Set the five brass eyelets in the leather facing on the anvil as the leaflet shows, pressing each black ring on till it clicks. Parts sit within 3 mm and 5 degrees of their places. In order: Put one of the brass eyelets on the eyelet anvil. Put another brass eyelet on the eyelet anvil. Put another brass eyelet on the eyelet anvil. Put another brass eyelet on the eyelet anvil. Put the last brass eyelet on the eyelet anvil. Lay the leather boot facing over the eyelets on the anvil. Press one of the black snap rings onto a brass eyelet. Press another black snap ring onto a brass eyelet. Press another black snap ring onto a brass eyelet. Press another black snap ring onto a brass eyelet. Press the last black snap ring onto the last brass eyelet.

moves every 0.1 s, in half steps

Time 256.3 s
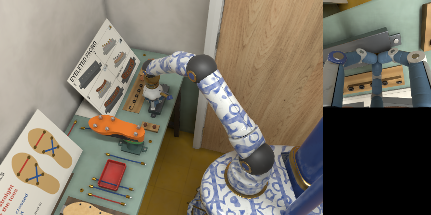C554 R477786460500600500411500455003t500491632i508504633m492504633e522675413

R500512500
hold
hold
Rt500502499i497498498m503499498
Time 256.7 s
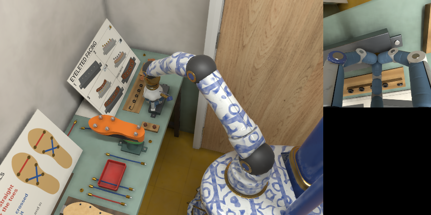C554 R478787460500600500411500455003t500491632i508504632m492504632e522675413

Rt500500501i499500500m500500501
R500502500t500499500i501501500m499500500
Rt500498500i502501500m498501500
Rt500497500i503502500m497502500
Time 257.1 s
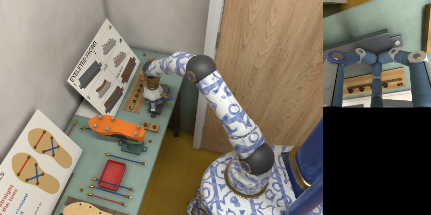C554 R478788460500600500411500455005t500490632i509505632m491505632e522675413

Rt500496500i503502500m497502500
Rt500492500i507504500m493505500
Rt500493500
hold
